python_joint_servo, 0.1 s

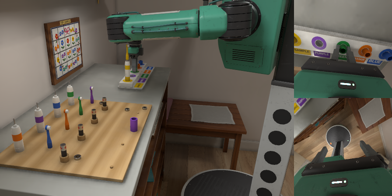R joints 117 45 -75 138 -51 98 -82, 302 -158 336, 0 0 -100, 0 -100 0, 110. L joints 84 20 -94 86 84 -83 89, 618 38 47, 0 1 -100, 38 -93 -1, 23. Torso joints 646. Base. Camera -154 1152 426, 49 -79 -38, -85 -53 2
right.servo_j([2.042, 0.793, -1.304, 2.404, -0.898, 1.705, -1.438])
right.gripper.move(0.110)
left.servo_j([1.464, 0.345, -1.648, 1.500, 1.475, -1.456, 1.550])
left.gripper.move(0.023)
torso.move(0.646)
base.move(0.000, 0.000, 0.000)

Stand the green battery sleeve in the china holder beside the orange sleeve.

left.servo_j([1.464, 0.344, -1.648, 1.499, 1.476, -1.456, 1.550])
left.gripper.move(0.042)
